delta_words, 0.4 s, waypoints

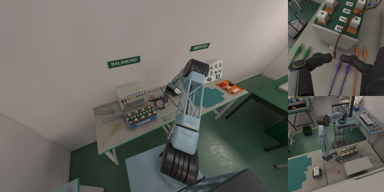R 153 882 693, -49 76 -42, -68 -4 73, 19, tips 0 -22 158, 30 123 159, 0 20 160, -30 123 159. Camera 953, 0 71 71, 100 0 0

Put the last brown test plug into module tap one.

R left 13 down 45 near 13 cw 1t500500500i500502498m500500500r500502498
